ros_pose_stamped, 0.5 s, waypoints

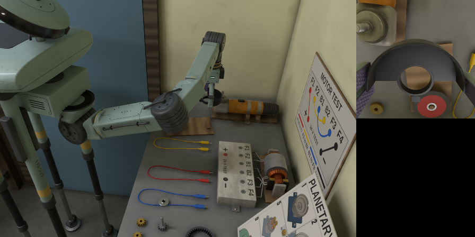R 611 349 979, -1 0 -100, 29 -96 0, 111. Base. Camera 814 -666 1633, -26 76 -60, 95 32 1
pose: {position: {x: 0.6114, y: 0.3488, z: 0.9790}, orientation: {x: -0.990, y: -0.144, z: 0.003, w: 0.001}}
gripper: {position: 0.1108}
base: {forward: 0.0000, left: 0.0000, turn_left: 0.000}

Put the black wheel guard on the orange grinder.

pose: {position: {x: 0.6607, y: 0.4314, z: 1.0012}, orientation: {x: -0.995, y: -0.104, z: 0.000, w: -0.001}}
gripper: {position: 0.0999}
